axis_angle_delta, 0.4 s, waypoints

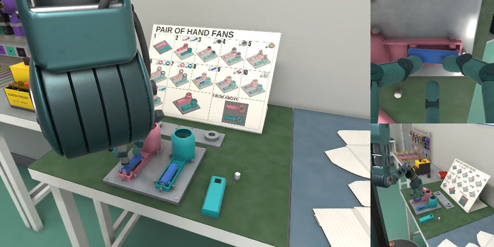R 207 177 52, 1 0 -100, -100 8 -1, 30, tips 0 -23 152, 20 12 152, -20 12 152. Base. Camera -22 -266 422, 59 62 -51, 72 -69 0

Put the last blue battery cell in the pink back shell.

position: 0.0 -0.1 -1.7; rotation: 0.40 0.89 -0.21 0.1; gripper: 3.1; thumb: 0.0 0.0 0.0; index: 0.0 0.1 0.0; middle: 0.1 0.0 0.0
base: 0.0 0.0 0.0
